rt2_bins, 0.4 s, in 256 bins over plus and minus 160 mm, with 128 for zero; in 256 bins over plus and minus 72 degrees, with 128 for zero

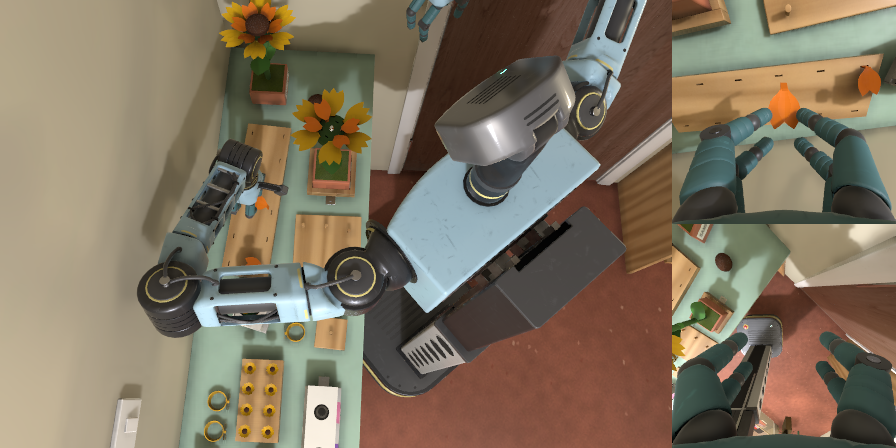R 397 -245 353, 1 0 -100, -1 -100 0, 74, tips 19 -45 131, 19 45 131, -19 45 131, -19 -45 131. L 413 249 114, 7 5 -100, -61 79 0, 24, tips 19 20 131, 19 -20 131, -19 -20 131, -19 20 131. Base. Camera -39 364 1284, 23 -19 -95, -63 -78 0

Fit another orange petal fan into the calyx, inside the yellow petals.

0 128 128 128 128 128 128 84 128 128 128 128 128 128 128 128 128 128 128 128 115 109 204 128 127 80 208 128 128 128 128 128 128 128 128 128 128 128 128 128 128 128
